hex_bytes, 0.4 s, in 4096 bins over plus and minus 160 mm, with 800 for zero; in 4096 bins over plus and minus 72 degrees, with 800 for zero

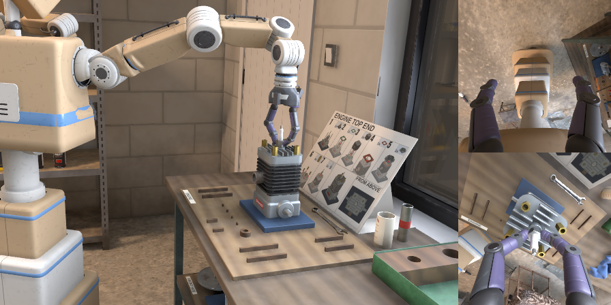R 154 290 1196, 0 100 0, 74 1 -67, 15, tips 0 -17 146, 0 15 146. L -534 316 1562, 0 100 0, 98 0 -18, 126, tips 0 75 146, 0 -74 147. Base. Camera 529, 1 27 96, 100 -4 0

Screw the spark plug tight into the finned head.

8018027E77F5803605D71800731845800911868800800800800800800000800800800800800800800800800
